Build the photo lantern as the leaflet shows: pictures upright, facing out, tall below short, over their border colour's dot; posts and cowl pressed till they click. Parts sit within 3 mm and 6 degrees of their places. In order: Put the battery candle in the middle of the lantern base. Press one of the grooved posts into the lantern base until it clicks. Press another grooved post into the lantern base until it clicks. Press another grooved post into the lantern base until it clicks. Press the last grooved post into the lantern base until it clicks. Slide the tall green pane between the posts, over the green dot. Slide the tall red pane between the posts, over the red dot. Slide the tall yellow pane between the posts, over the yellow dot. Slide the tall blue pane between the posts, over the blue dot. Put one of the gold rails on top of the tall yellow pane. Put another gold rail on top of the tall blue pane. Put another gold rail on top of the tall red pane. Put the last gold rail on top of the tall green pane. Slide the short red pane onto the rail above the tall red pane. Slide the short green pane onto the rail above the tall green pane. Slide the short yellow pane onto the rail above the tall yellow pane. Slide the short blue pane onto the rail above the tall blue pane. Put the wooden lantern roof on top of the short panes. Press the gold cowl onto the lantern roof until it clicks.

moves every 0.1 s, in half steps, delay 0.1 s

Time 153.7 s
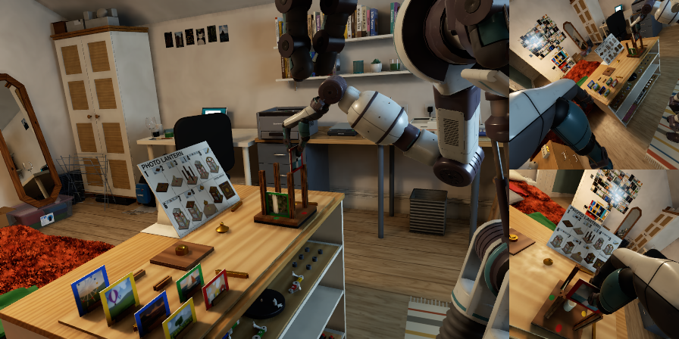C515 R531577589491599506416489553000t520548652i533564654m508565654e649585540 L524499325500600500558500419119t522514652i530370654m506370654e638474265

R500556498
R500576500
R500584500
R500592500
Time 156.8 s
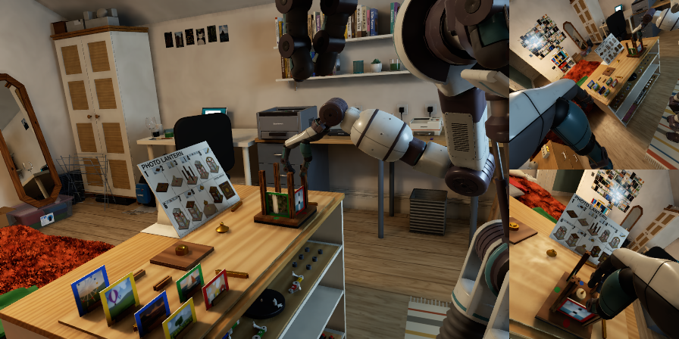C515 R530591588490599506416489553022t521537653i534579655m509579654e653589530 L524499325500600500558500419119t522514652i530370654m506370654e638474265

R466440467
R447470446498500498500
R429496426
R420508417498498498500
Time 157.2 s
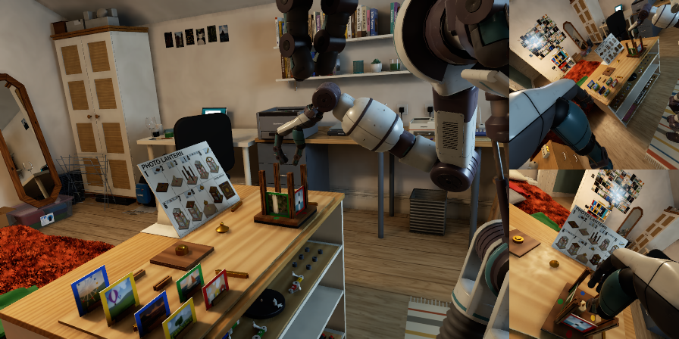C515 R523581580491599506416490554022t521537653i534579655m509579654e646588538 L524499325500600500558500419119t522514652i530370654m506370654e638474265

R417514412
R417514414498498498500
R417514412
R415514414498498500500
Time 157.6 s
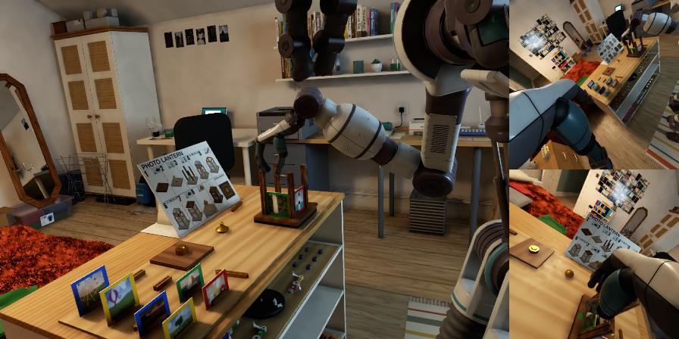C515 R506584563493600505416491553022t521537653i534579655m509579654e631591539 L524499325500600500558500419119t522514652i530370654m506370654e638474265

R417516412498498500500
R417514414498498500500
R417516412498498500500
R417514414498498500500
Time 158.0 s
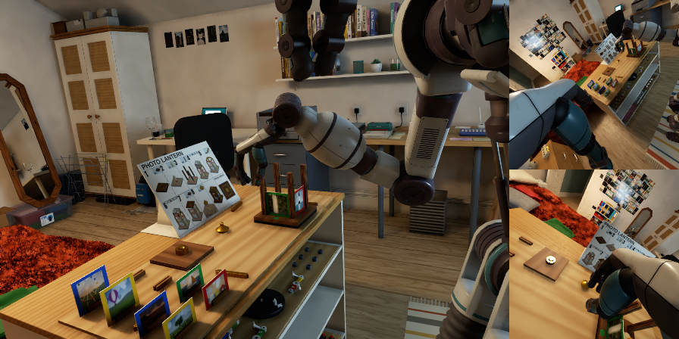C515 R489587545494600504415493552022t521537653i534579655m509579654e614596536 L524499325500600500558500419119t522514652i530370654m506370654e638474265

R417516412498498498500
R417514412
R417514412498498500500
R417514414
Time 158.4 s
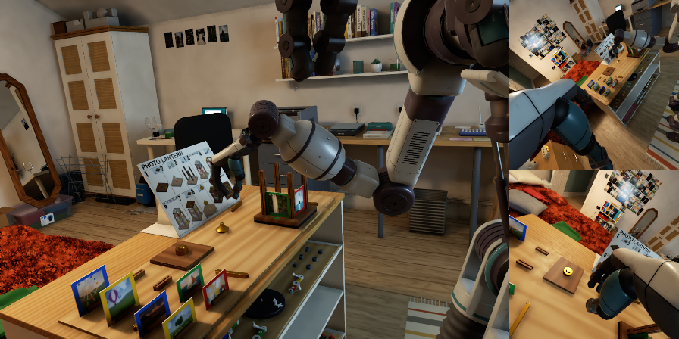C515 R472590527495600503414494551022t521537653i534579655m509579654e595599529 L524499325500600500558500419119t522514652i530370654m506370654e638474265

R417514414498498500500
R417516412
R417514412500498500500
R417516412500498500500
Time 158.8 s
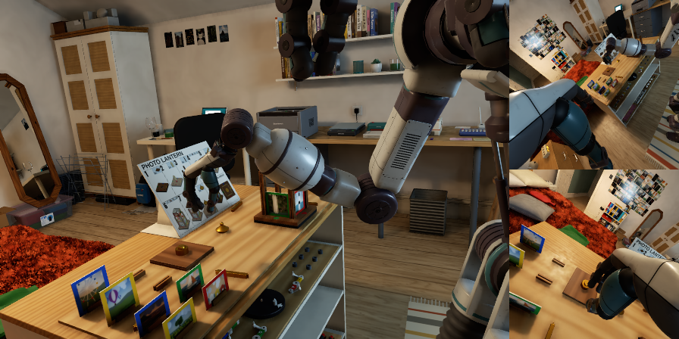C515 R455593509496600502414496551022t521537653i534579655m509579654e578599518 L524499325500600500558500419119t522514652i530370654m506370654e638474265

R415514414498498500500e424486451
R415514414498498500500e424474480
R417512414498498500500e421462503
R419516414e420458507
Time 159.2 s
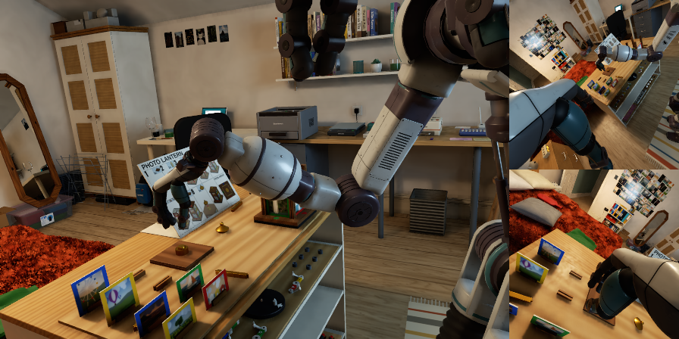C515 R438596492497600501413497550022t521537653i534579655m509579654e562596509 L524499324500600500558500419119t522514652i530370654m506370654e638474265

R417516414498498500500e416450509
R417516414e414442509
R416512418e413438502
R420518419496498499500e422446483
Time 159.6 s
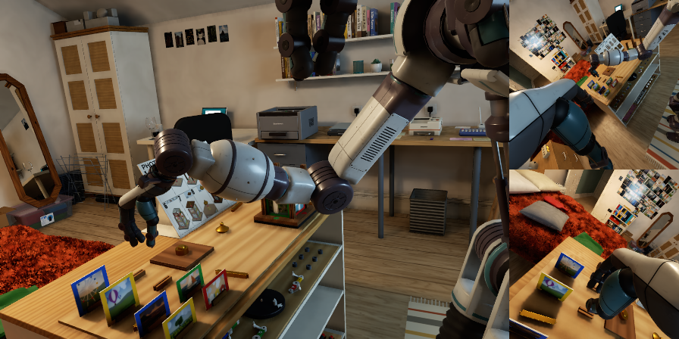C515 R421599474499600501413498549022t521537653i534579655m509579654e544586510 L524499325500600500558500419119t522514652i530370654m506370654e638474265

R432526432e442466466
R448532449e465482461
R472536470
R490530487
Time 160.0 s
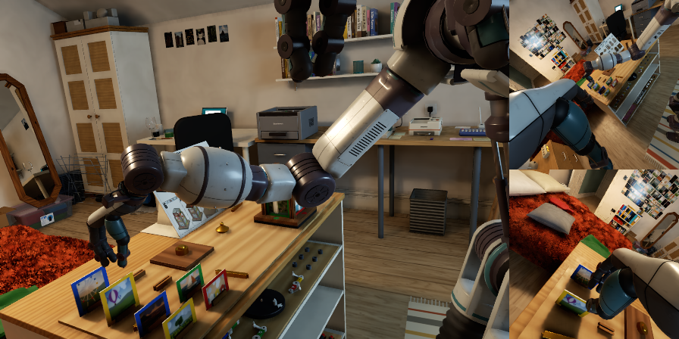C515 R408604461500600500412500548022t521537653i534579655m509579654e531578504 L524499325500600500558500419119t522514652i530370654m506370654e638474265

R500520500
R502508502
hold
hold
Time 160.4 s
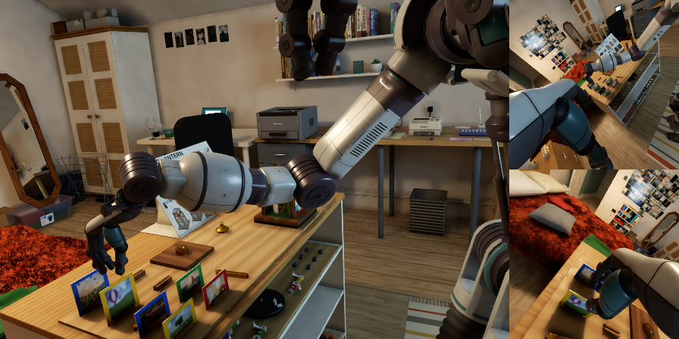C515 R408607460499600500412499548022t521537653i534579655m509579654e531578502 L524499325500600500558500419119t522514652i530370654m506370654e638474265

hold
R500508500
R502520500
R502536500
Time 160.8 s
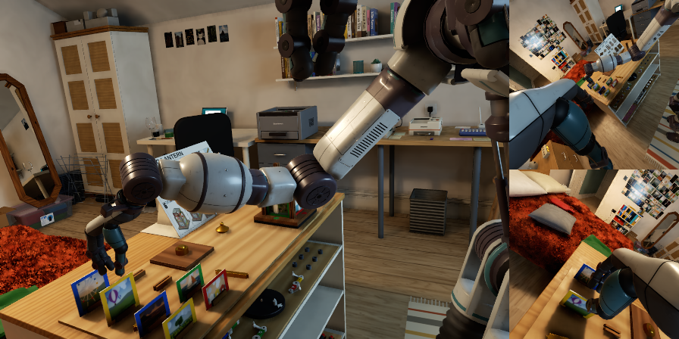C515 R408608460499600500412499548022t521537653i534579655m509579654e531578502 L524499325500600500558501419119t522514652i530370654m506370654e638474265

R502546500
R502554500
R502556498
R500542498
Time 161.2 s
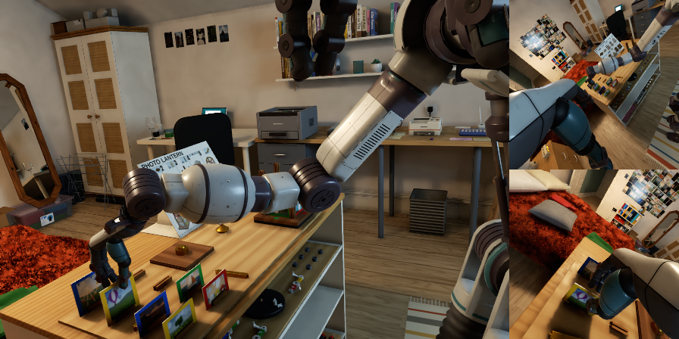C515 R408618460499600500412500548022t521537653i534579655m509579654e533581501 L524499325500600500558500419119t522514652i530370654m506370654e638474265

R498524500
R498510500
hold
hold
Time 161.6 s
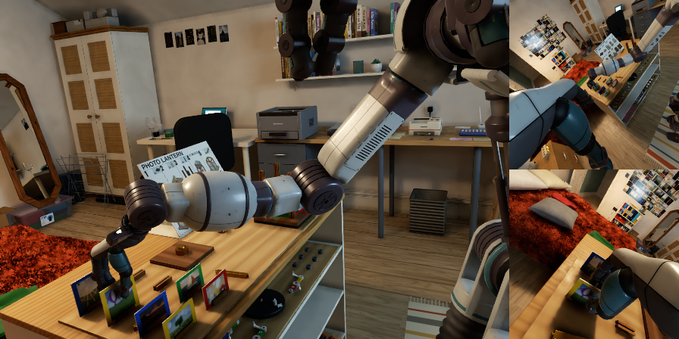C515 R408623460499600500412499548022t521537653i534579655m509579654e535582500 L524499325500600500558500419119t522514652i530370654m506370654e638474265

hold
Rt500501500i500499500m500499500
Rt500505500i500495500m500496500
hold
Rt500504500i500495500m500496500
Rt500504500i500495500m500496500
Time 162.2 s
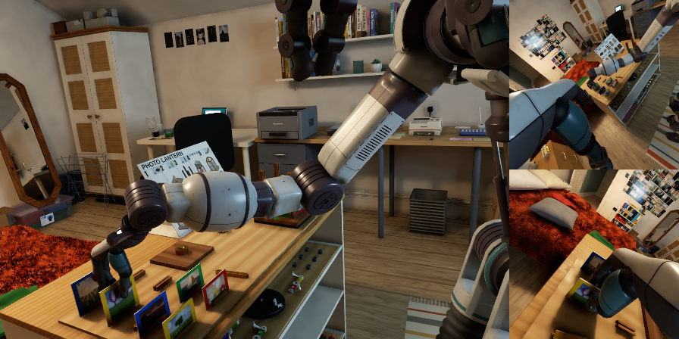C515 R408623460499600500412499548015t521541653i534575655m509576654e535582500 L524499325500600500558500419119t522514652i530370654m506370654e638474265

Rt500504500i500495500m500496500
Rt500504500i500495500m500496500
Rt500504500i500495500m500496500
Rt500499500i500495500m500496500
